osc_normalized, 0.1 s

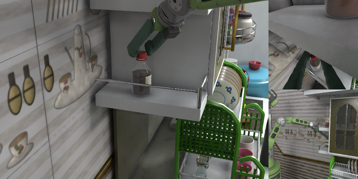R 636 594 146, 61 52 -59, 65 -76 -1, 30. Camera -291 288 432, 87 31 -39, 33 -94 -1

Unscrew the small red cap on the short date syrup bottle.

[-0.002, 0.002, 0.056, 0.017, -0.008, -0.002, 0.35]
